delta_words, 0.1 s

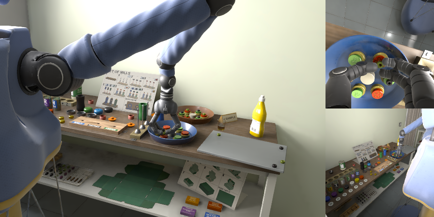R 33 541 1234, -1 100 0, -99 -1 12, 6, tips 0 -16 158, 15 15 160, -15 9 159. Base. Camera 577, 1 32 95, 100 -5 0

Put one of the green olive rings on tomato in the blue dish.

R left 1 down 3 tipaway 0 close 2t500501500i500499500m500500500 B500500500
